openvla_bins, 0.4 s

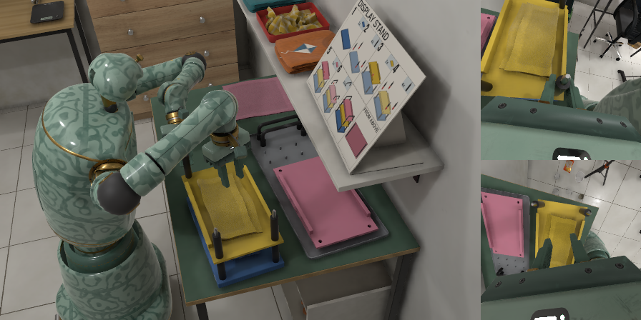R -20 44 1282, 13 78 62, -76 48 -44, 36. L -164 7 1559, 21 98 -7, -97 20 -12, 21. Base. Camera 1237, -7 -74 -67

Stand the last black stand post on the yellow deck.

128 128 128 128 128 128 82 128 132 131 128 128 128 0 128 128 128
